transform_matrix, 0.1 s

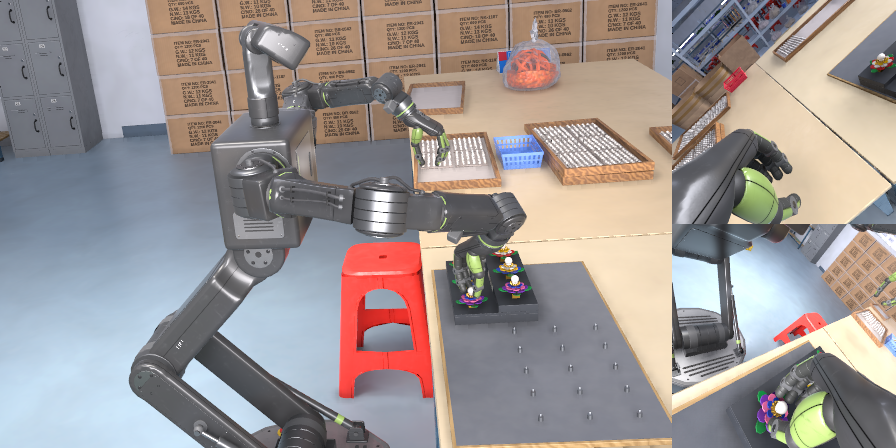R 450 -133 73, 0 -1 -100, -53 85 0, 24, tips 14 28 125, 21 67 126, 4 67 125, -13 67 122, -27 68 109. L 356 383 202, -1 0 -100, -100 5 1, 25, tips 15 -27 125, 21 -66 125, 4 -67 125, -13 -67 122, -28 -69 109. Base. Camera 447 -1673 815, -16 92 -35, 99 14 -9
right matrix: -0.849 -0.528 -0.003 0.450 -0.528 0.849 -0.007 -0.133 0.006 -0.005 -1.000 0.073; gripper: 0.024; thumb: 0.014 0.028 0.125; index: 0.021 0.067 0.126; middle: 0.004 0.067 0.125; ring: -0.013 0.067 0.122; little: -0.027 0.068 0.109
left matrix: -0.050 -0.999 -0.006 0.356 -0.999 0.050 0.004 0.383 -0.003 0.006 -1.000 0.202; gripper: 0.025; thumb: 0.015 -0.027 0.125; index: 0.021 -0.066 0.125; middle: 0.004 -0.067 0.125; ring: -0.013 -0.067 0.122; little: -0.028 -0.069 0.109
base: 0.000 0.000 0.000

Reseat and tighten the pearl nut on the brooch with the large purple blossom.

right matrix: -0.597 -0.802 -0.001 0.452 -0.802 0.597 -0.008 -0.132 0.007 -0.004 -1.000 0.072; thumb: 0.015 0.028 0.125; middle: 0.004 0.066 0.125; little: -0.027 0.069 0.109
left matrix: -0.050 -0.999 -0.006 0.356 -0.999 0.050 0.003 0.383 -0.003 0.006 -1.000 0.202
